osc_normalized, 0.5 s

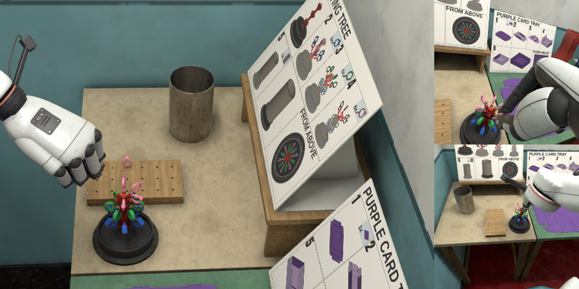R 506 -52 200, 30 2 -95, 42 -90 12, 0, tips 22 58 176, 24 72 178, 9 64 89, -14 61 80, -31 59 72. Base. Camera 134 -906 1157, 44 57 -69, 83 -56 6

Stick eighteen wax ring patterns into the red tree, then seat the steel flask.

[-0.109, -0.147, -0.050, 0.144, -0.136, -0.549, 0.99, 0.000, 0.000, 0.000, 0.000, 0.000, 0.000, 0.000, 0.000, 0.000, 0.000, 0.000, 0.000, 0.000, 0.000, 0.000, 0.000, 0.000, 0.000]
